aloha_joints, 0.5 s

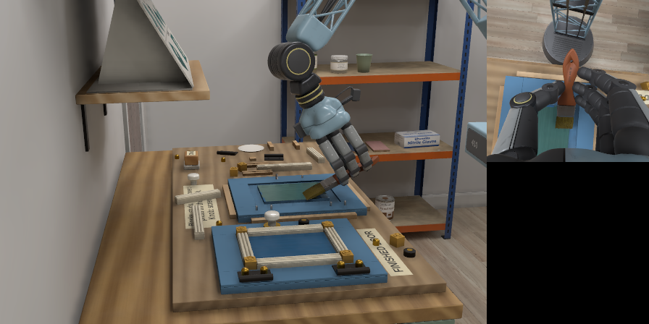R joints 17 31 28 116 -12 67 -80, 498 46 104, -49 -5 -87, -15 99 3, 12, tips 0 -17 175, 30 25 177, 0 18 177, -30 26 177. Torso joints 530. Base. Camera 743 1292 507, 0 -95 -30, -100 1 -1
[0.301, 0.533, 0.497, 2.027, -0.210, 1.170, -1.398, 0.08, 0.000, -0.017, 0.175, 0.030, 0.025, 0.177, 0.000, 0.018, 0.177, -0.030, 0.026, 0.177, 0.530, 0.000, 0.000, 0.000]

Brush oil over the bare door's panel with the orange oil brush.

[0.324, 0.468, 0.507, 2.145, -0.194, 1.117, -1.405, 0.00, 0.000, 0.004, 0.165, 0.030, 0.018, 0.175, 0.000, -0.005, 0.165, -0.030, 0.017, 0.174, 0.530, 0.000, 0.000, 0.000]
